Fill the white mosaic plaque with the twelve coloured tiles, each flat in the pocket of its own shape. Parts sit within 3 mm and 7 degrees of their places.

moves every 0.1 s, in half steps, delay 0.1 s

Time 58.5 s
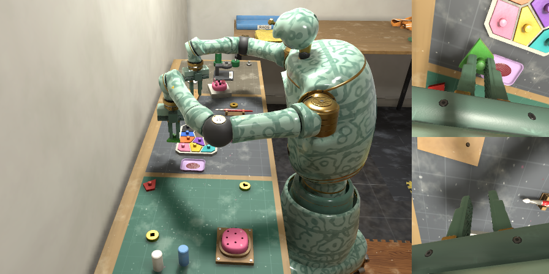C533 R485692635500600499595500532024e544652676 L473689540499600500598501522013e507643477

R489504636 L582502579502406500500
R489502638 L582502579502404500500
R491502638 L582508579501404498500
R489502636502498500500 L579520576501404498500
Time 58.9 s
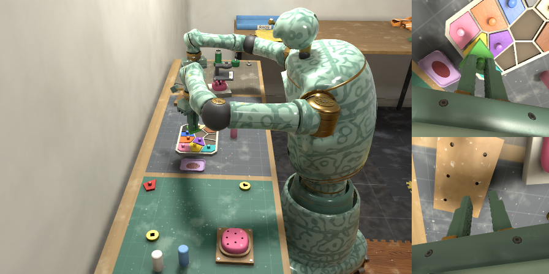C533 R482692664500600499595500532024e552652681 L489690556500600499562501578013e506633486

R488504634 L572532570502408500500e502468563
R486506635 L558542556502414500500e504480551
R487512628 L540544538502428500500e503490540
R488524616 L521536520502450500500
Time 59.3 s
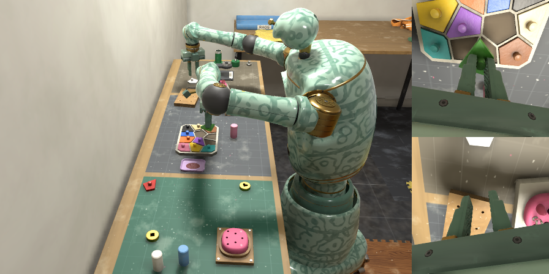C533 R480693692501600499595500533024e550652680 L501697568500600499506501600013e507629497

R490536591 L510526508502470500500
R495540557 L502516501500486500500
R498532525 L502506501500496500500
R498518509 L502502500
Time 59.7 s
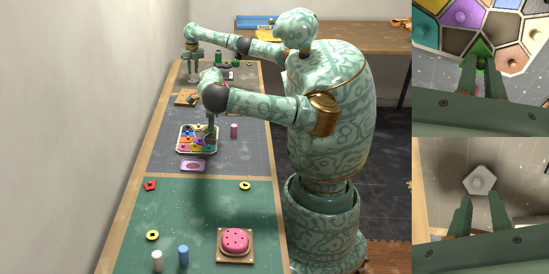C533 R479700706500600500595500533024e544653676 L502700569500600500492500600013e507630499

R496508501
hold
R500502500
hold
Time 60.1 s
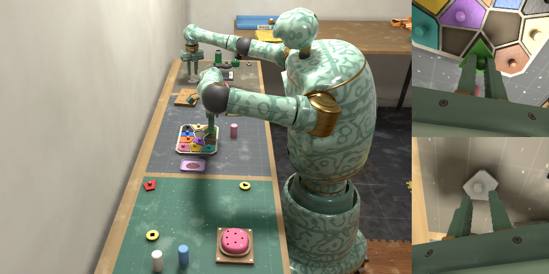C533 R478701706500600500595500533024e544653675 L502700569500600500492500600013e507630499

hold
R496516501 L500512502
R495532505 L500524502
R495540505 L500530502
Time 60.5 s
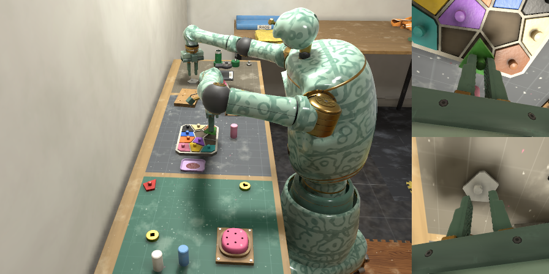C533 R478704707500600500595500533024e543654674 L502703569500600500492500600013e506632499

R497536503 L500528500
R498526500 L502524500
R500516500 L502518500
R500508500 L502512500
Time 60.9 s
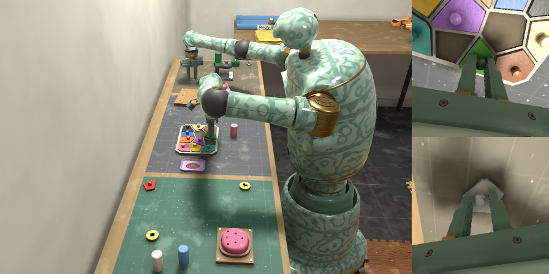C533 R477709707500600500595500533024e541656673 L502707570500600500492500600013e506635500

L502508500
hold
hold
R500502500500500500475 L500504500500498500512
hold
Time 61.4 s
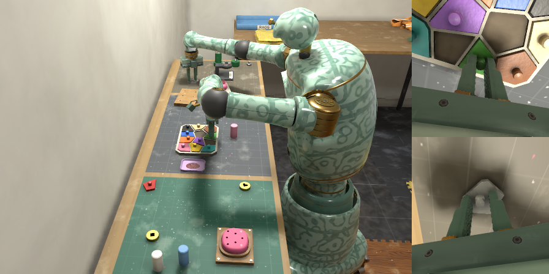C533 R477709707500600501595500533022e541656673 L503708570500600500492500600013e506635500

hold
hold
R500492498 L500494498
R501474498 L499478496
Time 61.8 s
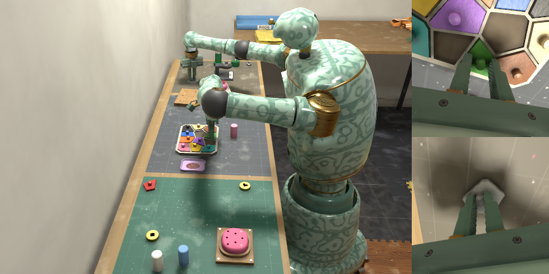C533 R477709707500600501595500533013e541656673 L502708569500600500491500600025e506635500

R503448485500498500500 L490454484500504500500
R506422464 L477432462500508500500
R507418435500494500500 L458432436500518500500
R510432401500488500500e535478527 L440450411500532500500
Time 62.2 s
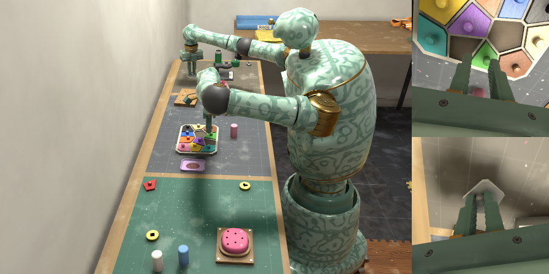C533 R478695700499600501594500534013e546653677 L497696562500600500498500600025e507628492

R512458376500480500500 L426474394500544500500
R516484365498476499500 L423492389500552500500
R516498359497472497500 L422500387498558500500
R514504359498470499500 L423502389498560500500
